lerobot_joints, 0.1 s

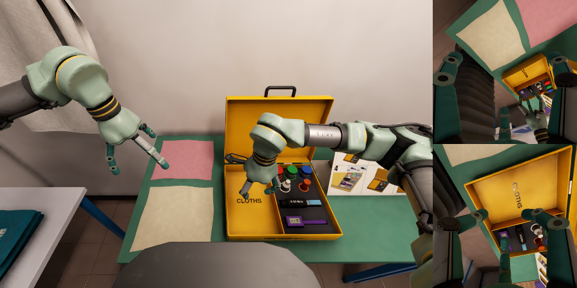R joints 78 34 -87 122 -138 113 -83, 402 -122 200, 0 0 -100, 68 -73 0, 63, tips 0 -40 147, 34 20 146, -34 20 147. L joints 89 53 -76 119 -115 109 30, 427 200 329, 1 -22 -97, 100 -3 2, 142, tips 0 82 147, 71 -41 147, -71 -41 147. Torso joints 492. Base. Head 0 46. Camera 107 1 709, 69 0 -72, 0 -100 0
{"right_j1.pos": 78.0, "right_j2.pos": 34.5, "right_j3.pos": -86.7, "right_j4.pos": 122.0, "right_j5.pos": -137.6, "right_j6.pos": 112.6, "right_j7.pos": -82.8, "right_grip.pos": 44, "right_thumb_x.pos": 0.0, "right_thumb_y.pos": -39.9, "right_thumb_z.pos": 146.5, "right_index_x.pos": 34.3, "right_index_y.pos": 19.9, "right_index_z.pos": 146.3, "right_middle_x.pos": -33.7, "right_middle_y.pos": 19.6, "right_middle_z.pos": 146.6, "left_j1.pos": 89.1, "left_j2.pos": 52.8, "left_j3.pos": -75.8, "left_j4.pos": 119.3, "left_j5.pos": -115.0, "left_j6.pos": 109.1, "left_j7.pos": 30.4, "left_grip.pos": 100, "left_thumb_x.pos": 0.0, "left_thumb_y.pos": 82.0, "left_thumb_z.pos": 146.6, "left_index_x.pos": 71.1, "left_index_y.pos": -41.0, "left_index_z.pos": 146.5, "left_middle_x.pos": -71.1, "left_middle_y.pos": -41.0, "left_middle_z.pos": 146.6, "t1.pos": 492.2, "forward.pos": 0.0, "left.pos": 0.0, "turn_left.pos": 0.0, "pan.pos": -0.1, "tilt.pos": 46.0}

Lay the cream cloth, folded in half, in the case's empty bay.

{"right_j1.pos": 77.9, "right_j2.pos": 34.5, "right_j3.pos": -86.8, "right_j4.pos": 122.0, "right_j5.pos": -137.6, "right_j6.pos": 112.5, "right_j7.pos": -82.8, "right_grip.pos": 44, "right_thumb_x.pos": 0.0, "right_thumb_y.pos": -39.7, "right_thumb_z.pos": 146.5, "right_index_x.pos": 34.5, "right_index_y.pos": 20.0, "right_index_z.pos": 146.3, "right_middle_x.pos": -34.1, "right_middle_y.pos": 19.8, "right_middle_z.pos": 146.7, "left_j1.pos": 92.7, "left_j2.pos": 53.0, "left_j3.pos": -82.7, "left_j4.pos": 119.4, "left_j5.pos": -117.2, "left_j6.pos": 110.0, "left_j7.pos": 30.6, "left_grip.pos": 100, "left_thumb_x.pos": 0.0, "left_thumb_y.pos": 82.0, "left_thumb_z.pos": 146.6, "left_index_x.pos": 71.1, "left_index_y.pos": -41.0, "left_index_z.pos": 146.5, "left_middle_x.pos": -71.1, "left_middle_y.pos": -41.0, "left_middle_z.pos": 146.5, "t1.pos": 492.2, "forward.pos": -0.1, "left.pos": -0.2, "turn_left.pos": 0.0, "pan.pos": 0.0, "tilt.pos": 45.9}
